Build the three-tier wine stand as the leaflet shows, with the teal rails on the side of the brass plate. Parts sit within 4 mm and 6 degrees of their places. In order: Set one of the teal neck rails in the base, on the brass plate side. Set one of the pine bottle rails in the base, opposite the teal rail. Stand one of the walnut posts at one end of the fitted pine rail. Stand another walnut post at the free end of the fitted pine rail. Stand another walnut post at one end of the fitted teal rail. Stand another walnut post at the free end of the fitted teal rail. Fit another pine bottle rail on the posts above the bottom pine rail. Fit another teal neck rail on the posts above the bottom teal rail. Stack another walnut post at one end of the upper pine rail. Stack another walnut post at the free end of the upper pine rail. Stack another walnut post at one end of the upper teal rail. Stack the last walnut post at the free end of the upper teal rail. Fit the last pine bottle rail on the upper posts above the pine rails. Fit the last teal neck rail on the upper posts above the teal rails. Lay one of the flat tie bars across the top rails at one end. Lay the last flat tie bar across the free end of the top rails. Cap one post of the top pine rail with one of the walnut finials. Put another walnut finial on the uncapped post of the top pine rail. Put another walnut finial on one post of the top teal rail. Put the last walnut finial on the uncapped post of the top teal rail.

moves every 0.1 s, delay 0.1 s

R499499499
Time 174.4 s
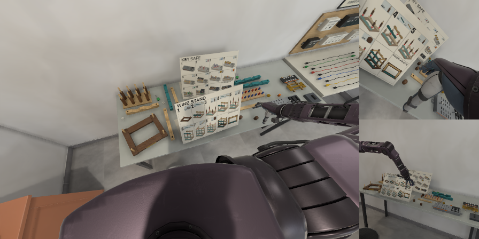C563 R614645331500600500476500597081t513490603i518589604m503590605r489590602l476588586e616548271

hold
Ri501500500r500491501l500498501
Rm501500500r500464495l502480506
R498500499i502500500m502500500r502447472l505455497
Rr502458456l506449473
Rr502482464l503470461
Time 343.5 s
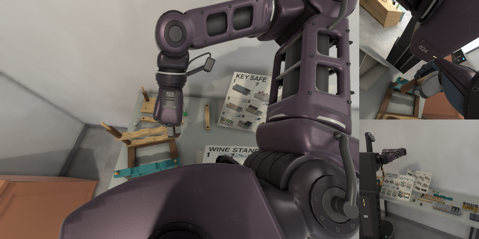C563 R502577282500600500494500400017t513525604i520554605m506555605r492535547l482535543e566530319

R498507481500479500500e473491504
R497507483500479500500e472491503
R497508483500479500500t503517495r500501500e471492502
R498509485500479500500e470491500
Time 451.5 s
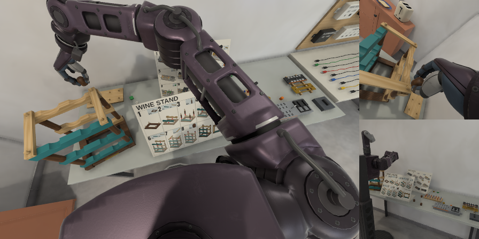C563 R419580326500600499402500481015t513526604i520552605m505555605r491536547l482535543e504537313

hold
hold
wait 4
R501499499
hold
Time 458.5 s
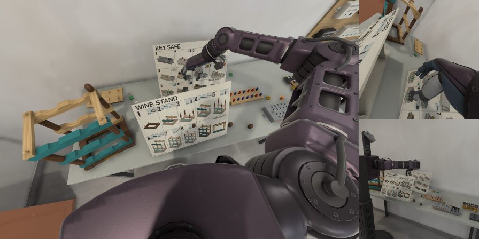C563 R521604355499600500402499520038t513514604i520565605m505565605r491534555l482533550e590549309

R554527503500509499500
R554528502501510499500e522507477
R553529501501510499500
R552530500500510499500
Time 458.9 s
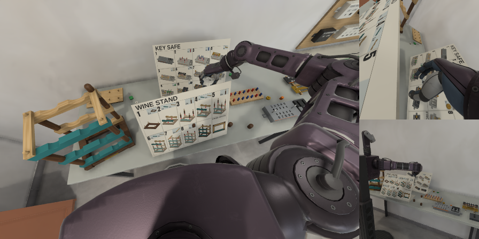C563 R542615357499600500405499533038t513514604i520565605m505565605r491534555l482533550e599554300

R552532499500510499500
R552533499500511499500
R550534499500511499500
R547536499500510500500
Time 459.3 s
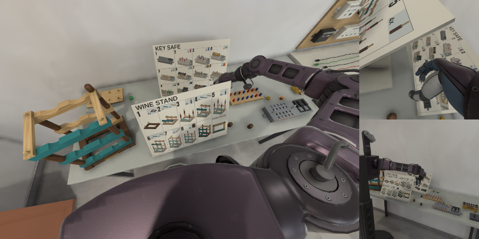C563 R562627358500600500411500545038t513514604i520565605m505565605r491534555l482533550e605557293

R539536499500508500500
R529534499501506499500
R516529499500504499500
R507524499
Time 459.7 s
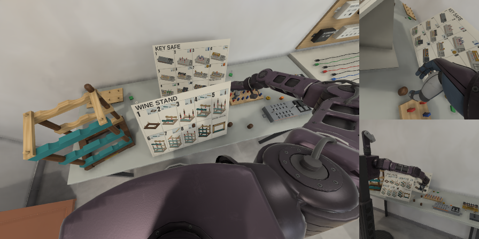C563 R576641357500600500416500554038t513514604i520565605m505565605r491534555l482533550e605563291

R501515500e494506505
R499508500
hold
R499500499
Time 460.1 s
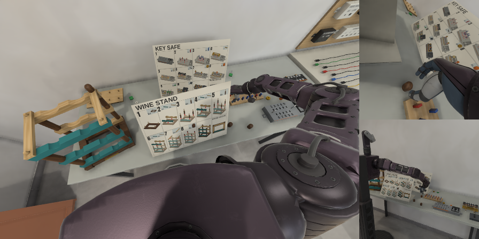C563 R577647358500600499416500555038t513514604i520565605m505565605r491534555l482533550e603566292

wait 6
R499499500
hold
hold
hold
R498503499
R498507499501500500500
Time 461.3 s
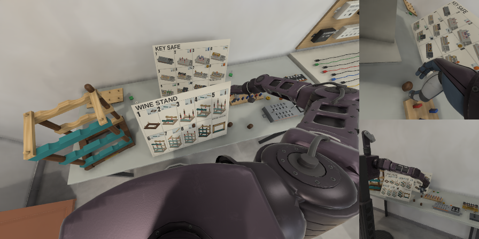C563 R577647358500600500416500555038t513514604i520565605m505565605r491534555l482533550e603566292

R498516499
R498522499
R498521498t500506500i499498500m500498500l500500499
R499514499t500503500i500497500m500497500l500499500
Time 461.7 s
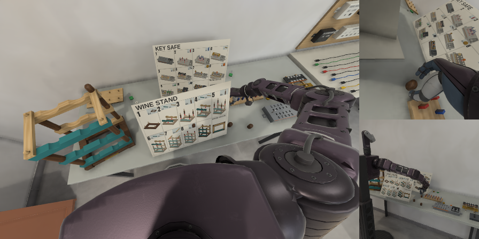C563 R577653358500600500416500555038t513514604i520565605m505565605r491534555l482533550e601570293

R499508499t500505500i500498500m500498500
R499505499i500497500m500496500
R499503499t500505501i500494501m500494501
R500502500t500505499i500497500m500497500r500500499
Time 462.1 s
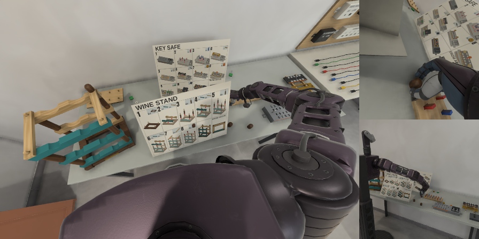C563 R577657357500600500416500555029t513519604i520561605m505561605r491533555l482532550e600573294

Rt500503500i500497500m500497500r501500500
R499500499t500504500i500494500m500495500
Ri500496500
Rt500501500m500496500r499500500
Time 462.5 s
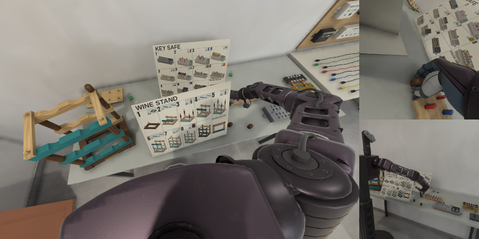C563 R577657357500600500416500555019t513524604i520556606m505555605r492533555l482532550e599574294

Rt501507498i499497499m500498499
Rt501514495i499494498m500496497r500500498l500500498
Rt502519493i499491497m500493496l501500498
Rr500500497l501500498
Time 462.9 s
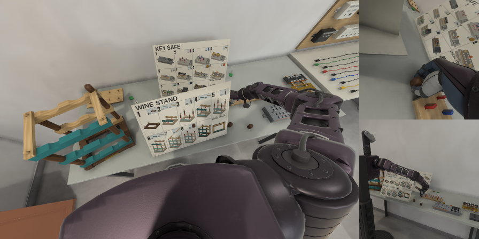C563 R577658357500600500416500555016t513526604i520555605m505554605r492533554l482532549e599573294

Ri498489497m499492497l501501498
Rt501516495r500500498
Rr500500498l500500498
R499494500
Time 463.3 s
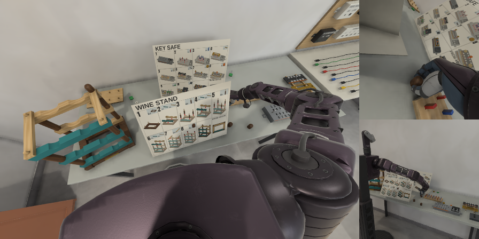C563 R577658357500600500416500555015t513526604i520555605m504553604r492533552l483533547e599573294

R499486499t502517494i499490497r500500498l500500498
R495474500500499500500
R487464500500497500500
R477458501500494500500r500501498l500501499
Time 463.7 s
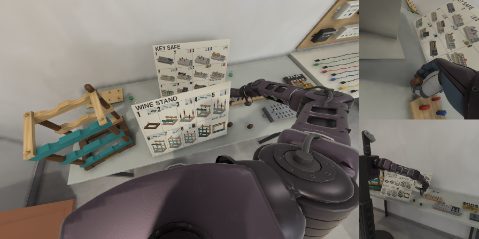C563 R576651358500600500416500554015t512526604i520555605m504553604r492533550l482533545e601570293

R468455501500492500500
R461454501500490500500
R458455500500490500500
R456456500500490500500e496482510
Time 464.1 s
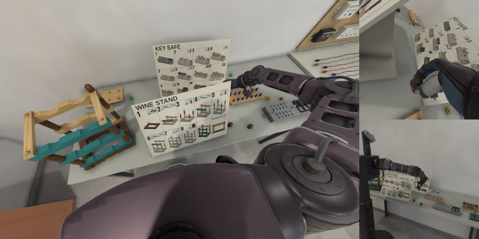C563 R564634358500600501411500545015t512526604i520555605m504553604r492534548l482534544e604562293

R455458499500491500500m501494498r499501499l500501499
R454459498500491500500
R453460497500492500500
R452461496500492500500
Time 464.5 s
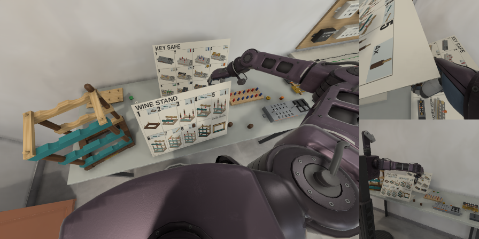C563 R547618358501600501406500534015t512526604i520555605m505553605r491535547l482535543e602555297

R451462496500493501500
R450462495500493501500
R451463495500493500500
R451463494500493500500
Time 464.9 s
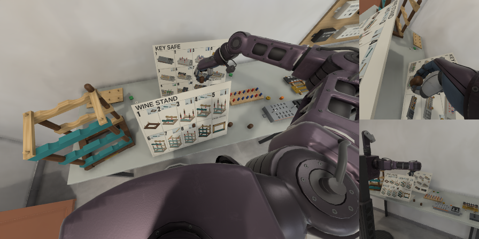C563 R529604356500600501403500525015t512526604i520555605m506553605r491535547l482535543e597551303

R451463493500493500500e475481520
R450464492500493500500e471480521
R450464492500493500500e469480520
R451464492500493501500e467483519
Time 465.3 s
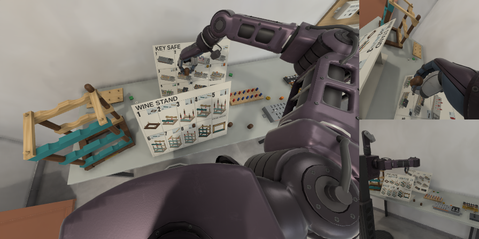C563 R510590354501600501401500515015t512526604i520555605m506553605r491535547l482535543e587544311

R451463492500493501500
R453466491500493500500
R457469491500494500500
R465475493500495500500
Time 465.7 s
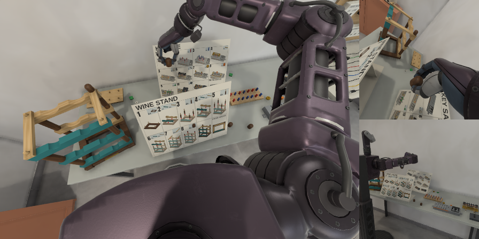C563 R492577351500600501400500506015t512526604i520555605m506553605r491535547l482535543e574538317

R475481495500496501500
R484487496
hold
hold
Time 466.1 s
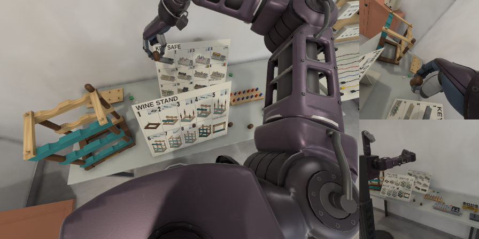C563 R483570349500600501400500502015t512526604i520555605m506553605r491535547l482535543e565535320

hold
R499500499
hold
Rt503517494i498489496r500501500
R499500498
hold
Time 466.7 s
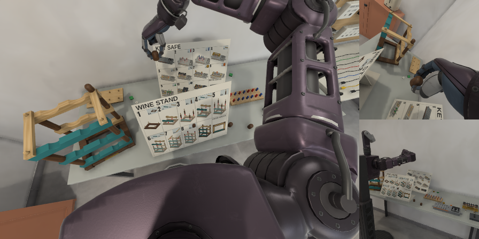C563 R483570349499600501400499502015t513526604i520554605m506553605r491535547l482535543e565534320

hold
R499500499500499499500
hold
B500501500
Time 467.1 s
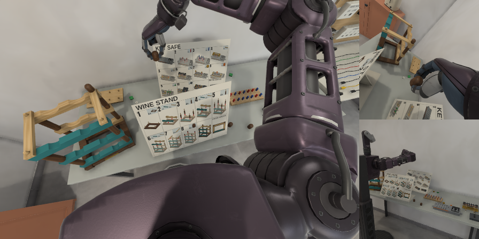C563 R483570349500600501400500501015t513526604i520555605m506553605r491536547l482535543e564534320

B500507505
B500518513
B500531523
B499543532
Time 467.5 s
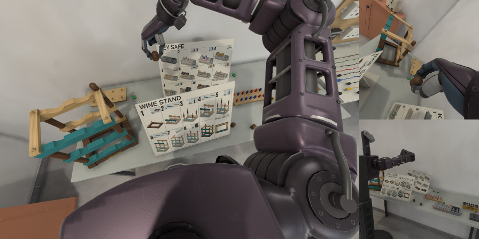C563 R482570349500600500400500501015t513526604i520555605m506553605r491536547l482535543e564534320

B498554540
B498560545
B498564548
B498566550
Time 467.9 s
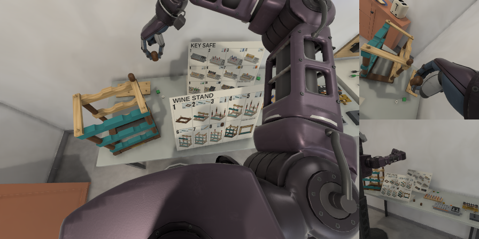C563 R483570349500600501400500501015t513526604i520555605m506553605r491536547l482535543e569534320

B497565549
B498560545
B498552539
B499543532
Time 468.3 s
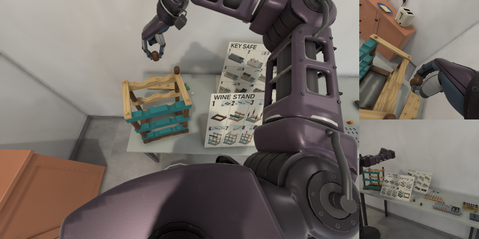C563 R483570349500600501400500501015t513526604i520555605m506553605r491536547l482535543e570534320

B499532525
B500519515
hold
hold
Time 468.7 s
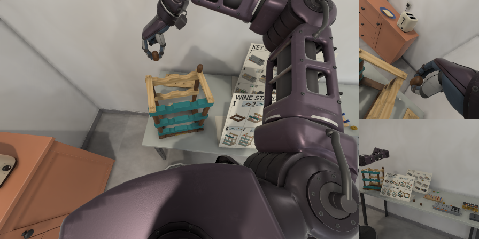C563 R484570349501600501400501501015t513526604i520555605m506553605r491536547l482535543e567534320

hold
hold
hold
R490500495500498500500
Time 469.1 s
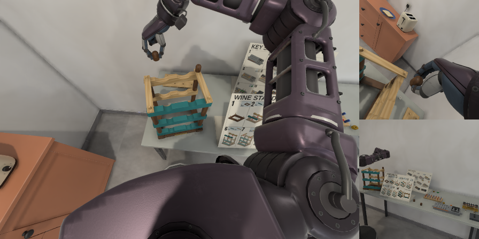C563 R483570349500600500400500501015t513526604i520555605m506553605r491536547l482535543e564534320

R485500492500496500500
R478504488500494500500
R473508486500494500500
R473515486500493500500
